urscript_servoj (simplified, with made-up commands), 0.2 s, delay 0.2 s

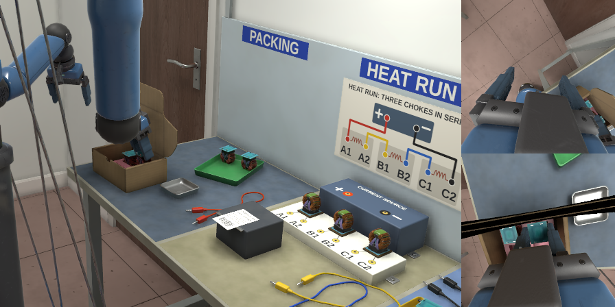R joints -38 4 91 -17 -85 59, 455 -8 82, 32 -13 -94, -36 -93 1, 37. L joints 10 2 110 -3 -93 10, 507 301 174, 32 12 -94, 34 -94 0, 94. Torso joints 794. Base. Camera -819 -928 719, 83 42 -37, 47 -88 5
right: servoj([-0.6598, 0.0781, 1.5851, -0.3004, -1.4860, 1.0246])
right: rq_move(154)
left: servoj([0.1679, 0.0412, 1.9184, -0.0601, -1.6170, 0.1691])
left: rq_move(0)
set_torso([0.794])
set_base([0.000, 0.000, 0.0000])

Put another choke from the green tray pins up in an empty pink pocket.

right: servoj([-0.6587, 0.0803, 1.5160, -0.3019, -1.4213, 1.0446])
right: rq_move(124)
set_base([0.000, 0.000, -0.0002])
